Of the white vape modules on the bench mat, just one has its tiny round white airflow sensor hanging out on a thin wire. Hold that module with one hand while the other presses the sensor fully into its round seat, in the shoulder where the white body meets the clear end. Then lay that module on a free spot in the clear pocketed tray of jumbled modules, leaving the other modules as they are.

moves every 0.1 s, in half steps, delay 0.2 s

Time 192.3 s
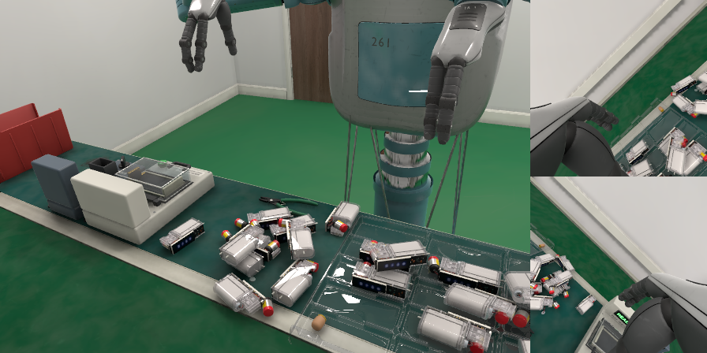C531 R472547445500600500447500415096t515488623i521606624m504606625e453529524 L555557375500600500553500585096t515512623i521394624m504394625e632543389

hold
Rm500498500
Ri498500500m500481499
Ri496500500m500456485
Ri495500500m501444462
Ri496500500m502456456
Rm502480467
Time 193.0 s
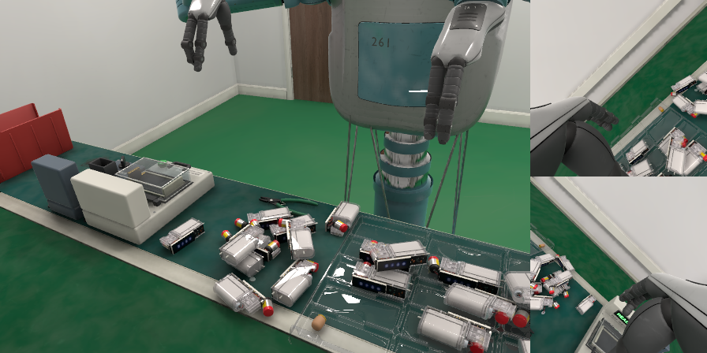C531 R472547445500600500447500415087t515488623i519605624m504575619e453529524 L555557375500600500553500585096t515512623i521394624m504394625e632543389

hold
Rm501498493
Ri499497501m500500495
R504504491496508498500t500506501i500489501m500500496 L489496504500510500500t500494501i500506501m500506500
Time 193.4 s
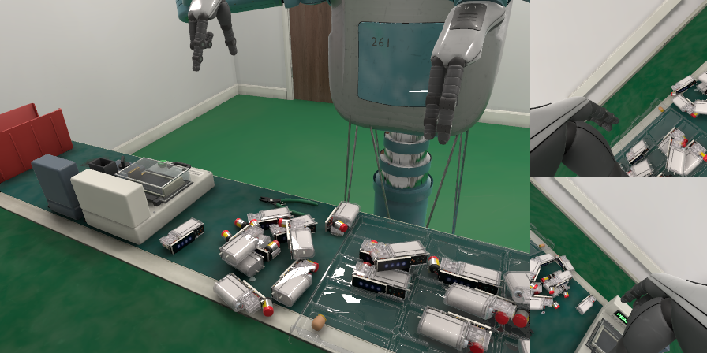C531 R472547445500600500447500415072t515488623i516605624m506544579e453529524 L555557375500600500553500585096t515512623i521394624m504394625e632543389

R508510479491520493500t500511502i500484500 L471492510500524500500t500489501i500511501m500512500
R513516471489528493500t500512501i500487497 L460488514500534500500t500489501i500512501m500512500
R514516469489532493500t500511500i500489490 L455486515500536500500t500488500i500512500m500512500
R516516468488532491500t500510494i501488483 L456486516500536500500t500488500i500511500m500512500
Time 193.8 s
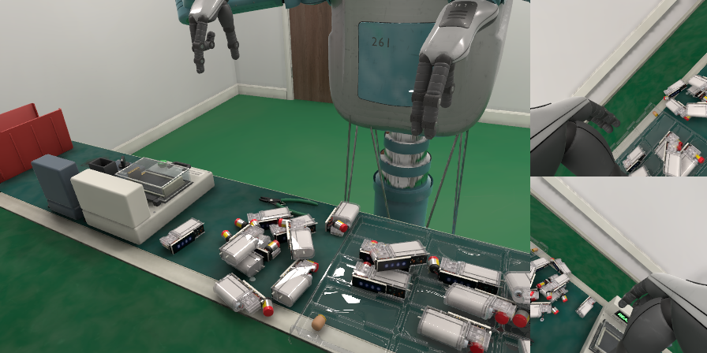C531 R473549442503600496439498420057t515495625i515592625m506544575e453530522 L551556376500600500562500578087t515504624i521403626m504402625e631543389

R516516468486532492500t500511488i501489486 L456488516500536500500t500488500i500511500m500512500
R515516470486530492500t500512483i501490491 L455486515501536502500t500493500i500503500m500502500
R517516469488530491500t501510486i501490498 L455486515501536502500t501478498i500513499m500506499
R516516468488532491500t501511492i501489500e506500464 L456488516498536501500t500497500i500503500m500503500
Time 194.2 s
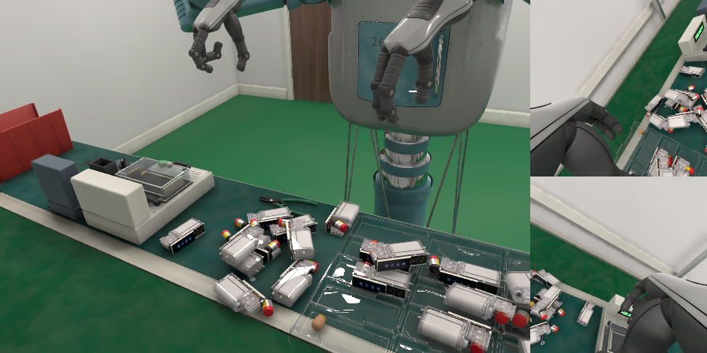C531 R477552434507599485422496437035t516510617i516577609m506544574e454533514 L541553380501600500581500559060t515491624i521416626m504416625e625541389

R516516468489532493500t501510497i501490500e506490464 L456488516498536501500t500489499i500509499m500507499
R515514470486530492500t501511499i500495500e509488464 L456486516501536502500t499507500i500497500m500502500
R517516469486530492500t501509500i500497500e509492464 L458486515501536502500
R514516469488532491500e512490461 L458488515500536500500
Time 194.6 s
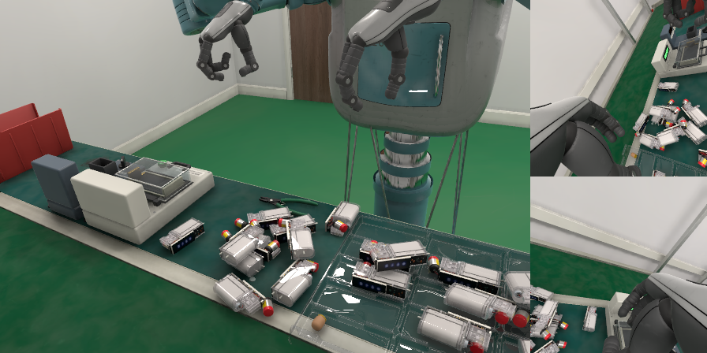C531 R480555427508596475410497457017t517522607i517565608m506544574e456534506 L532550383500600500594500535043t515480624i521424625m504420625e618539389

R515516470488532491500t500499500e513490460 L455486515500536500500
R512512477490522494500t500501498i502492497m500500498e511492471 L456488516500536500500
R506506490496510498500t500499500i500499500m500499500 L456488516500536500500
Rt500502499i500498499m500499500 L456486516500536500500
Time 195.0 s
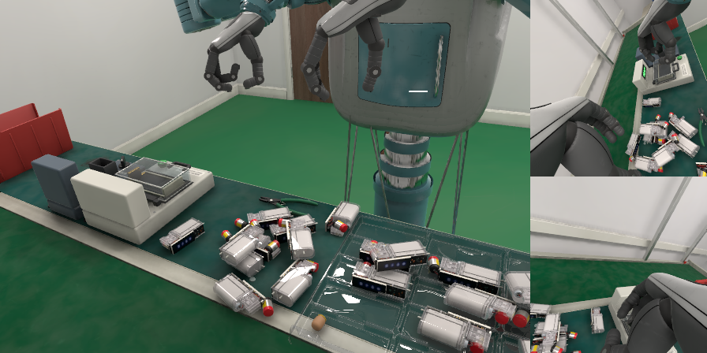C531 R483558421508593465403499477009t518529607i518564608m506544574e458532498 L523548386500600500599500512050t515486624i521420625m504420625e609536391

Rt500502501i499504501m500500501 L456486516501536502500
L455488515501536502500
R500500500 L455486515498534501500
L456486516498534501500
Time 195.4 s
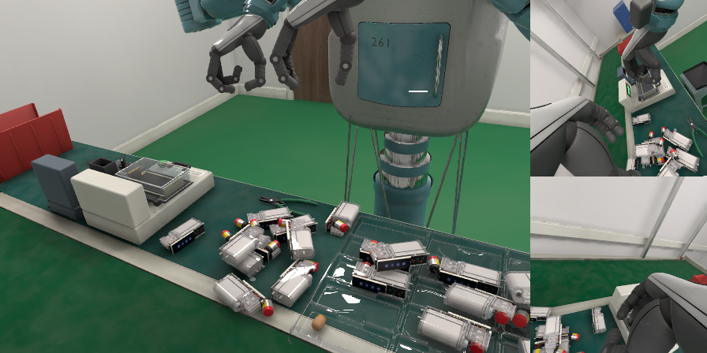C531 R484559420507593463402500481007t517530606i518562607m506543574e459532496 L513545390500600501598500482051t515486624i521420625m504420625e598531394

L456488516500536500500
L468492512500528500500e457456533
hold
L499498498
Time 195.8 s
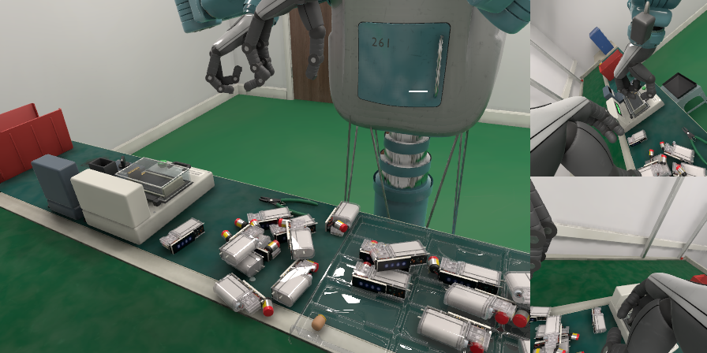C531 R484559420507593463402500481007t517531607i518563607m506543574e459532496 L503542393500600501590500457051t515486624i521420625m504420625e586524401

hold
hold
R500504500 L499504498
R499512498e497510499 L501512497e496520498
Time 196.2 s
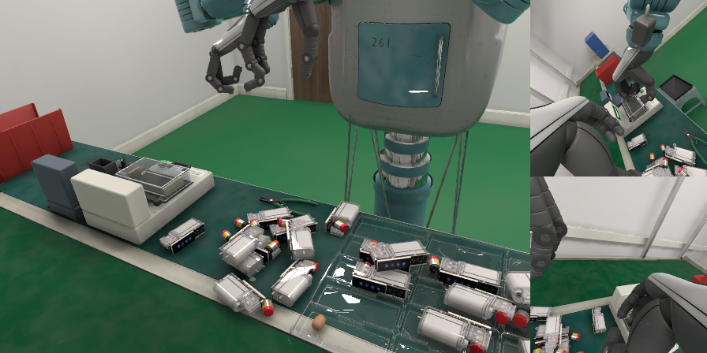C531 R484559420507593463402500481007t517531607i518563607m506543574e459532496 L503542393500600500589500455051t515486624i521420625m504420625e584520403

R499524498e495520496 L499524498e494538494
R499534498e493532492 L497536499e494550490
R499540498e490540492 L499542498e495558487
R499548498e490544492 L501548497e495566484
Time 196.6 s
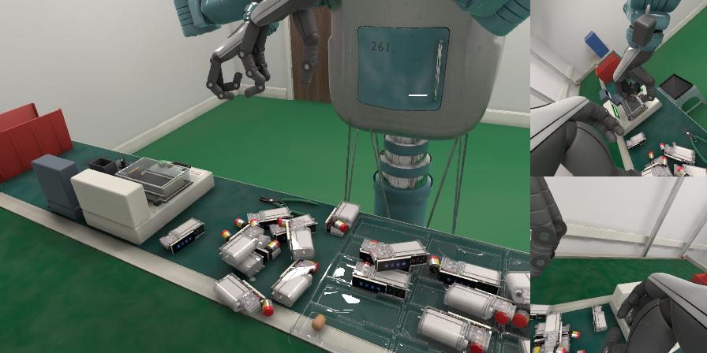C531 R483563420507593464402500481007t517531607i518563607m506543574e458534496 L502545393500600500589500455051t515486624i521420625m504420625e583524403

R499554498e490548492 L499554498502500499500e495570484
R499548498502500499500e489548490 L500550500e495564484
R500542500e491544489 L500542500e497558483
R500540500e491542489 L500540500e495556484
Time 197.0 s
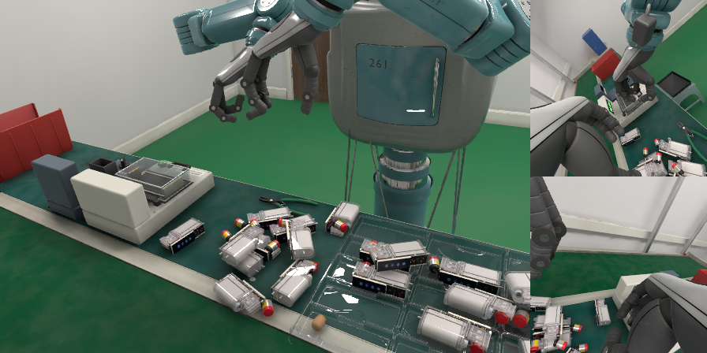C531 R483574419507593464402500481007t517531607i518563607m506543574e457543494 L502556393501600501589500455051t515486624i521420625m504420625e582538399

R500542500e491544489 L500542500e495558484
R500540500e490544487 L499540498e495556484
R500540500e490546487 L499542498e494556482
R500544500e490548487 L500544500e494558482
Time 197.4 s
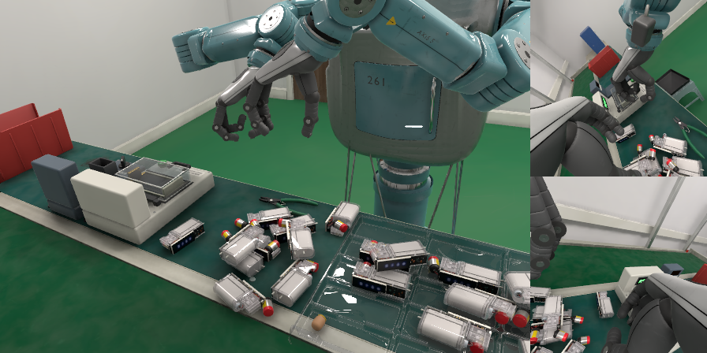C531 R483583419508593464402501481007t517531607i518563607m506543574e455553492 L502565393501600501589500455051t515486624i521420625m504420625e581551396

R500542500e490546487 L500542500e494558482
R502542499e489544486 L500540500e493556483
R500542500e489542486 L500542500e493558483
R500544500e487538487 L500544500e493558483
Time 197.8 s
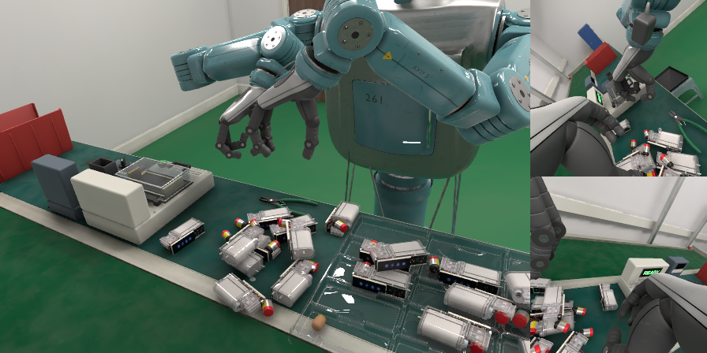C531 R483592419508593464402501481007t517531607i518563607m506543574e452563489 L502575392501600501589500455051t515486624i521420625m504420625e580563392

R500542500e486532488 L500542500e493556483
R500540500e486530488 L500540500e493554483
R500542500e486528488 L501540502e493556483
R500542500e487526487 L501542502e493556483
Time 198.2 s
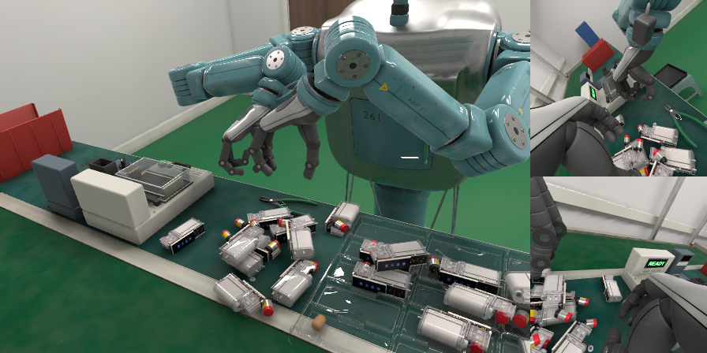C531 R483601419507593464402500481007t517531607i518563607m506543574e450571486 L502584392500600501589500455051t515486624i521420625m504420625e579576389

R500540500e487526487 L500542500e491554484
R501538502e487526487 L500538500e491552484
R501538502e487524487 L501536502e491552484
R501532502e488522484 L501532502e491548484
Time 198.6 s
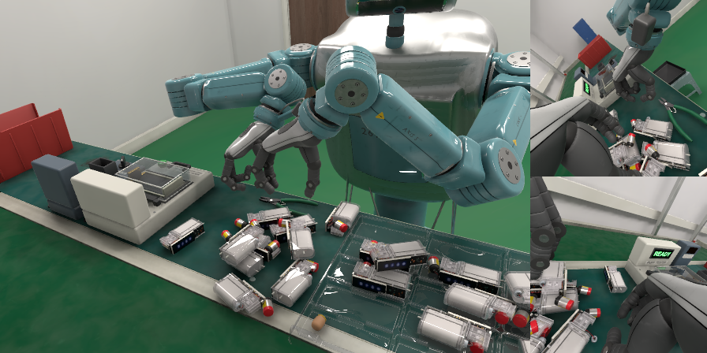C531 R483610419507593464402501481007t517531607i518563607m506543574e447577483 L502593393501600501589500455051t515486624i521420625m504420625e577588385

R500522500498500501500e491520484 L501524502498500501500e489540486
R501514502e494512490 L502512503e492524491
R501504502
hold
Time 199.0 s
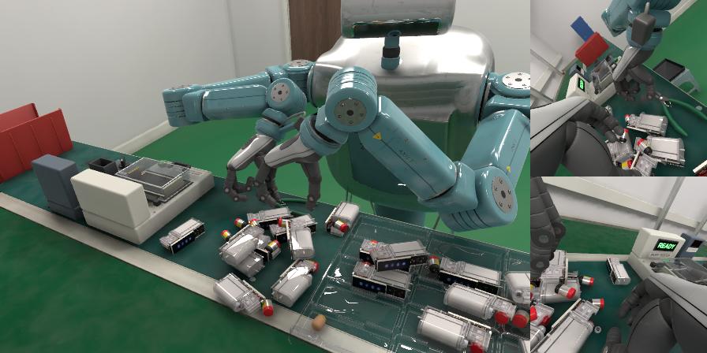C531 R483616419507593463402500481007t517531607i518563607m506543574e445582480 L503599393500600500589500455051t515486624i521420625m504420625e575598382

L500502500
hold
hold
hold
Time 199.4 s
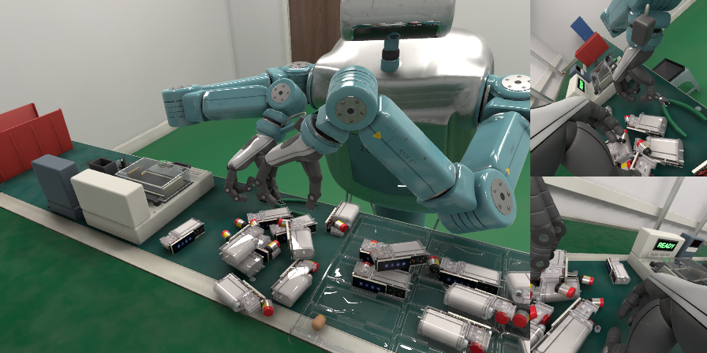C531 R483616420507593463402500481007t517531607i518563607m506543574e444582479 L503598393500600500589500455051t515486624i521420625m504420625e574598381

Le519480482
Le538458466
Le543446463
Le540444469
Le537442476
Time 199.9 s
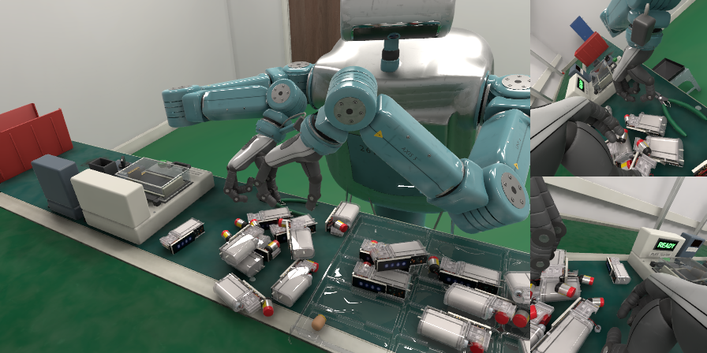C531 R484616420507593463402500481007t517531607i518563607m506543574e444582479 L503599393500600500589500455051t515486624i521420625m504420625e578594378

Le535438481
Le530436487
L500500500e528434493
Le522434498
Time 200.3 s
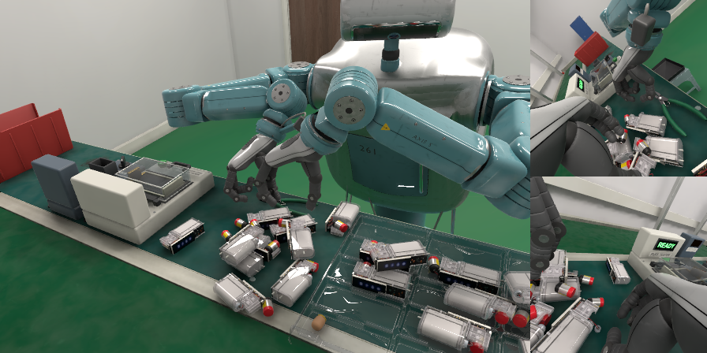C531 R483616420507593463402500481007t517531607i518563607m506543574e444582479 L503599393500600500589500455051t515486624i521420625m504420625e586581373

Le523436503
Le517432509
Le514436512
Le507440517
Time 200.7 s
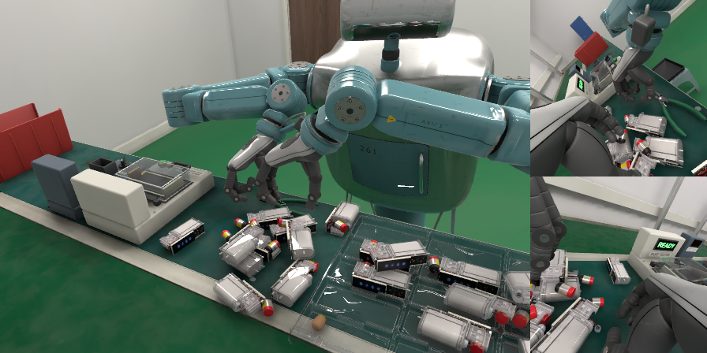C531 R483616420507593463402500481007t517531607i518563607m506543574e444582479 L503598393500600500589500455051t515486624i521420625m504420625e592567372

hold
hold
hold
hold
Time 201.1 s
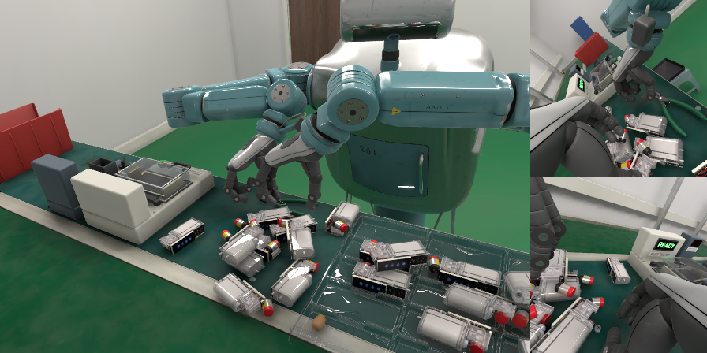C531 R483616420507593463402500481007t517531607i518563607m506543574e444582479 L503598393500600500589500455051t515486624i521420625m504420625e594556375

R503510489508500502500e507486484 L497500502498516501500
R505520476515500503500e513478471 L494500501498532504500
R504524475515500503500e516482468 L493502500498538504500
R502522480513500502500e511486475 L493502500498536504500
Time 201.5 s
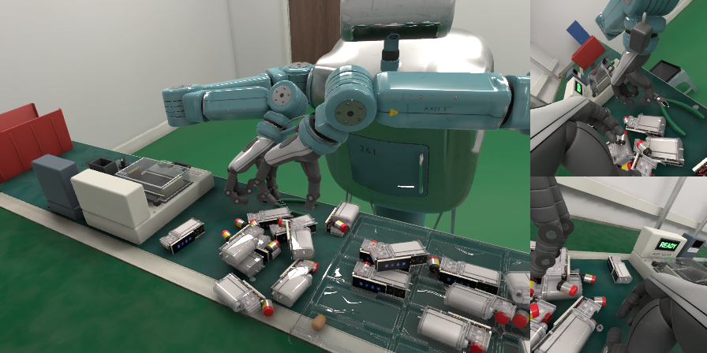C531 R484617418506594467402500481007t517531607i518563607m506543574e445581478 L502598393499600499586500448051t515486624i521420625m504420625e593557375

R502520487508500502500e507490484 L493500500497536502500
R500516493e503492494 L495498499497536502500
R501514497e500490500 L494498501497536502500
R501514497e500494500 L493502500499538503500
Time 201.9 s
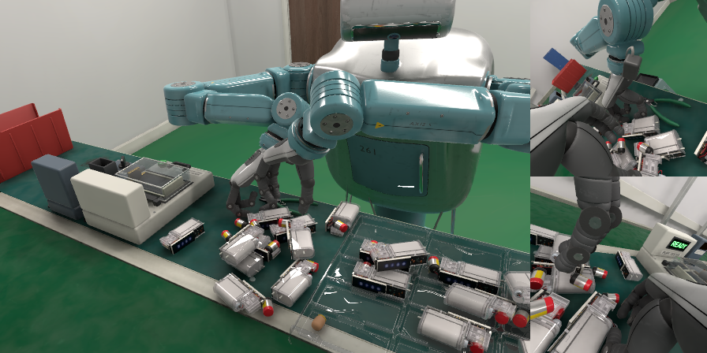C531 R484622415505597475402500481007t517531607i518563607m506543574e447578472 L501599393497600498571501429051t515486624i521420625m504420625e587561376

Re500498500 L493500500498538504500
L493502500497534502500
R499508498 L495500499498520501500
hold
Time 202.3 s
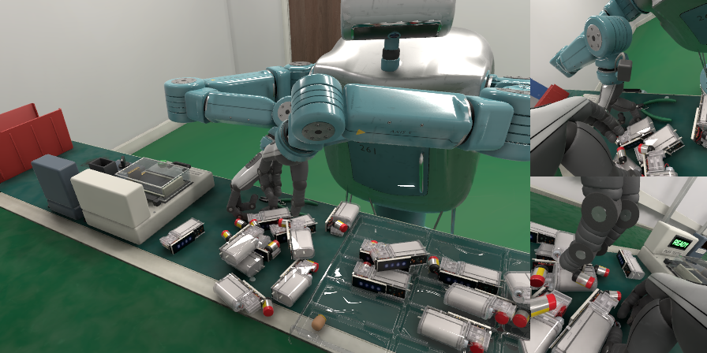C531 R484623414505597474402500481006t517532606i518563607m506543574e448576472 L499598393494600497546501411051t515486624i521420625m504420625e580564379

hold
Rt501498502i500499501
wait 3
L498502497
hold
hold
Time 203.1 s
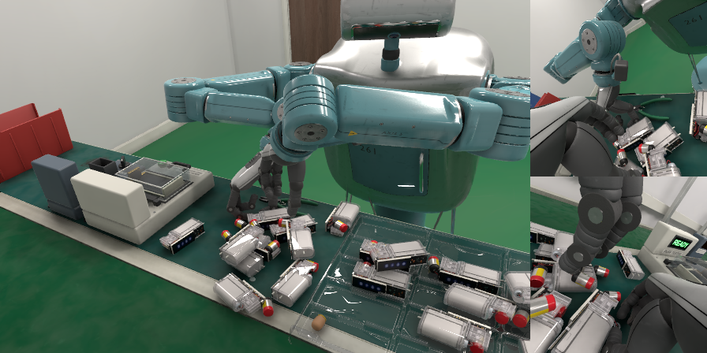C531 R484623414505597474402500481006t517531606i518562608m506543574e447576472 L499598393493600497541500409051t515486624i521420625m504420625e577565381

Ri499501500
hold
R502508499t501498502
R502504499e502490496
R502502499t501504501i501495500e504488495
Re502496496
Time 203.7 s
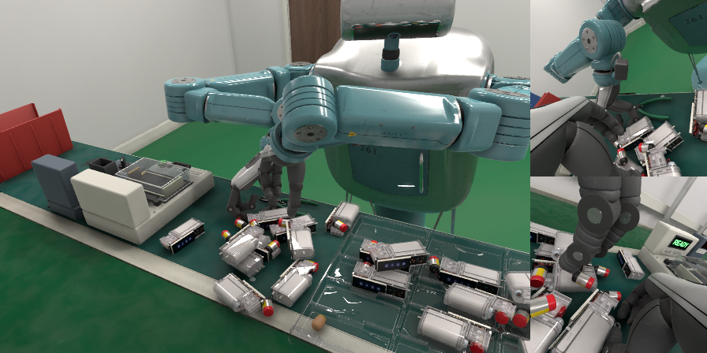C531 R484623414505597474402500481006t517531606i518563608m506543574e447576472 L499598393493600497541500409051t515486624i521420625m504420625e576565381

R502502499500502500500t500504500
Rt500503500i501495500
R500502500500500500500i500495500
Ri500495500
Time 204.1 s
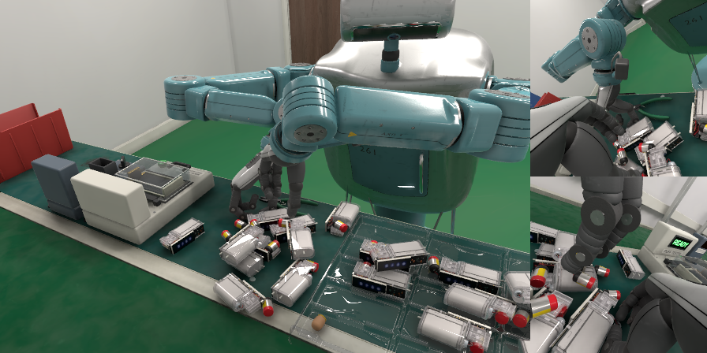C531 R485623414505597475402500481001t518534607i519558608m506543574e448575472 L499598393493600497541500409051t515486624i521420625m504420625e576565381

Ri500498500
Rt500500499i501499499m500500499
Rt500501498i501498498m500500497
Ri500498498
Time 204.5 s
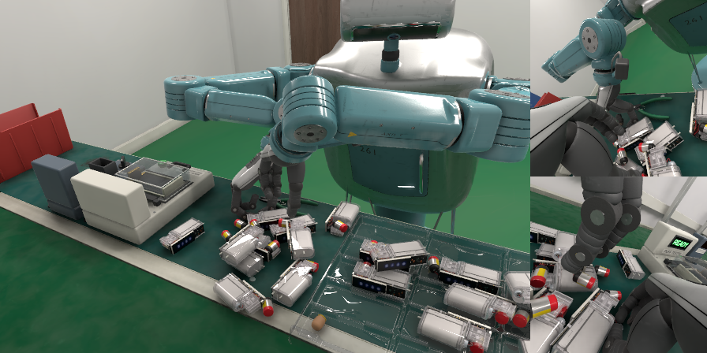C531 R485623414505597474402500481000t518536606i519554608m506543574e448575472 L499598393493600497541500409051t515486624i521420625m504420625e576565381

R500498500t500503499i500497499m500500497
R500492500t500502500m500500497e503486501
R500488500t500500501i500499501m500500497e502476503
R500486500t500500501i500499500m500500497e504476502
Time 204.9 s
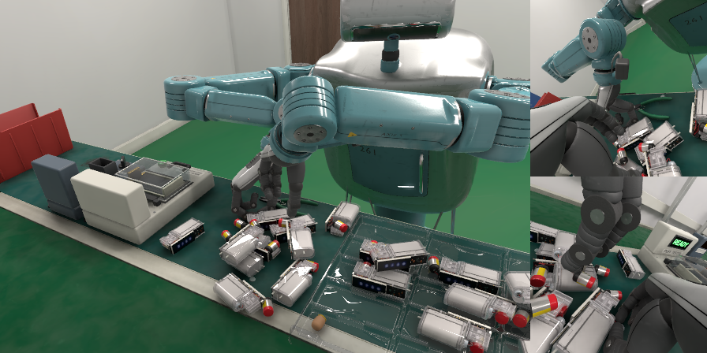C531 R485623414505597475402500481000t518537605i519552606m506543571e448575472 L499598393493600497541500409051t515486624i521420625m504420625e576565381

R499490498e502480503
Rt500501500i500499500
Ri500499500
Rt500502500i500498500
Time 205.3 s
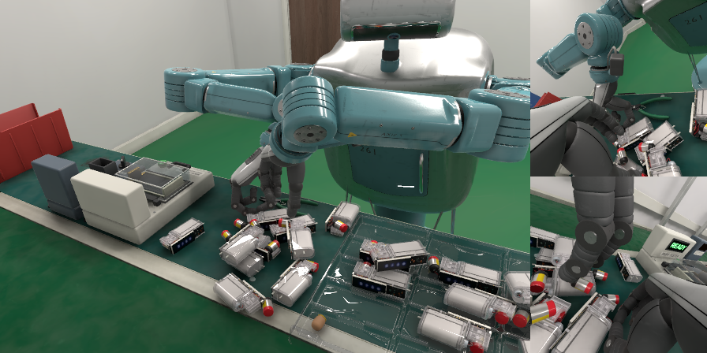C531 R484620414505597475402500482000t518537606i519551607m507544568e448570472 L499598393493600497541500409051t515486624i521420625m504420625e576565381

R500500500t500502499i500498499
R500498504t500503499i500497499m500501499
R499496510t500503499m500501498e500490507
Rt500502500i500499500e498486508
R500498504m499500500
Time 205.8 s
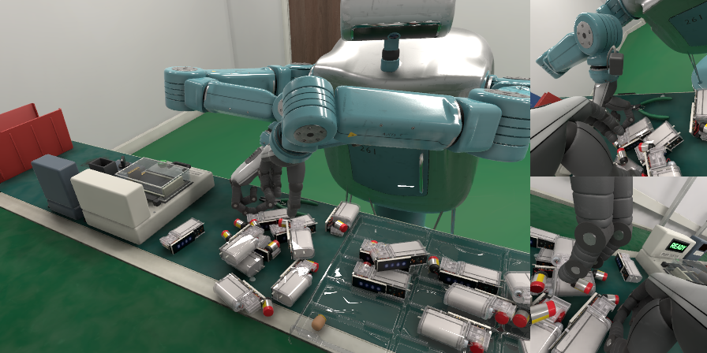C531 R485620415505597475402500481000t518538606i519550607m507544567e448570473 L499598393493600497541500409051t515486624i521420625m504420625e576565381

Ri500499499m500500501
R498500501t500502499m500500502
hold
hold
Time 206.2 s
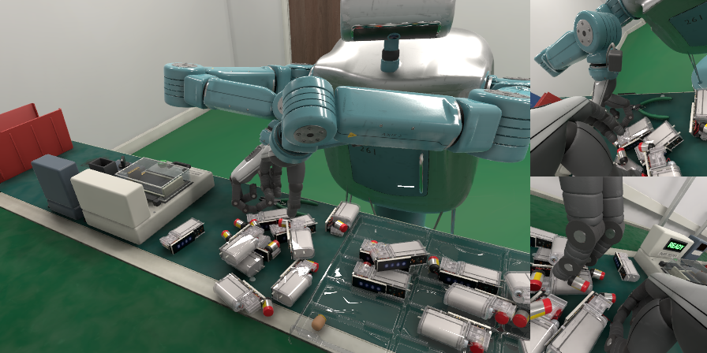C531 R485620416505597474402500481000t518539606i519550608m506544566e448568474 L499598393493600498541500409051t515486624i521420625m504420625e576565381

R501498509500502500500t500501499i500499499m500500501
R498496517500504500500t500497500i499504500m500500502e499484510
Rt500493501i499510500m500501504
Rt500492502i498511500
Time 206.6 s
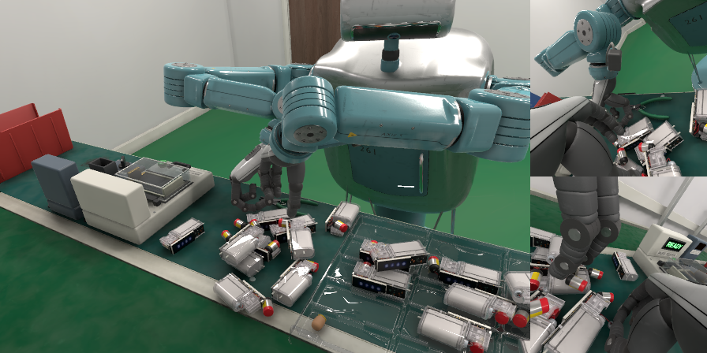C531 R484619417504597474402500482000t518539606i519551607m507544568e448568474 L499598393493600497541500409051t515486624i521420625m504420625e576565381

R500500500t500494501m500500502
Rt500497500m500500502
hold
hold
